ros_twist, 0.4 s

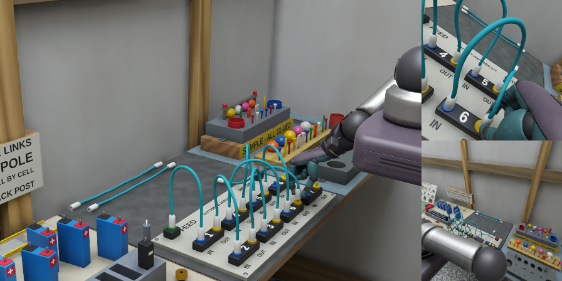R 344 -66 69, 3 15 -99, 100 6 4, 3, tips 18 35 124, 17 60 126, 7 45 63, -10 43 56, -22 42 50. Base. Camera -196 1218 714, 51 -79 -35, -83 -55 3

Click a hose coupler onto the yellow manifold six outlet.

twist: {linear: {x: 0.000, y: -0.001, z: 0.001}, angular: {x: -0.18, y: -0.03, z: 0.01}}
gripper: {position: 0.000}
thumb: {thumb_x: -0.004, thumb_y: 0.000, thumb_z: 0.000}
index: {index_x: 0.000, index_y: 0.000, index_z: 0.000}
middle: {middle_x: 0.000, middle_y: 0.000, middle_z: 0.000}
ring: {ring_x: 0.000, ring_y: 0.000, ring_z: 0.000}
little: {little_x: 0.000, little_y: 0.000, little_z: 0.000}
cmd_vel: {linear: {x: 0.000, y: 0.000}, angular: {z: 0.000}}
